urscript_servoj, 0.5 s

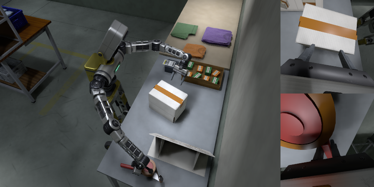R joints 75 49 -117 36 109 -79 -21, 410 -540 31, -35 -3 -94, 9 -100 0, 22. L joints 84 32 -78 59 114 -92 -84, 538 151 251, -20 -50 -84, -93 37 0, 80. Torso joints 472. Base. Camera 645 -933 1411, -23 59 -77, 95 32 -4
servoj([1.3040, 0.8609, -2.0406, 0.6222, 1.9093, -1.3843, -0.3627]) # right
rq_move(204) # right
servoj([1.4702, 0.5576, -1.3554, 1.0246, 1.9846, -1.6079, -1.4643]) # left
rq_move(70) # left
set_torso([0.472])
set_base([0.000, 0.000, 0.0000])

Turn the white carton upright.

servoj([1.2637, 0.8358, -2.0240, 0.5722, 1.9192, -1.3646, -0.3839]) # right
rq_move(140) # right
set_base([0.000, 0.000, -0.0003])
